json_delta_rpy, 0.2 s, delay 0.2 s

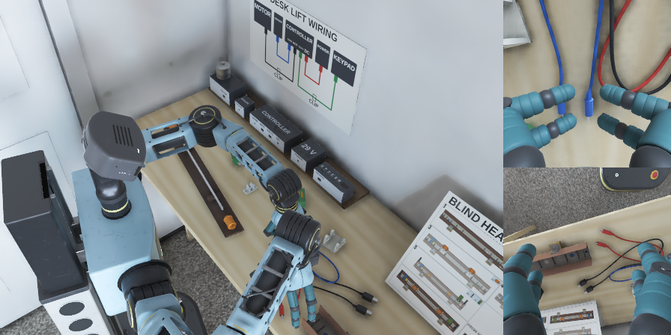R 356 -316 198, 0 0 -100, -1 100 0, 112, tips 19 -66 131, 19 66 131, -19 66 131, -19 -66 131. L 478 -67 23, 13 -2 -99, -97 -19 -12, 22, tips 19 19 109, 19 -19 109, -19 -19 109, -19 19 109. Base. Camera 87 -782 1142, 25 65 -72, 93 -36 0

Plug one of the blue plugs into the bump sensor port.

{"left": {"position": {"x": -0.2, "y": -0.1, "z": -7.6}}}
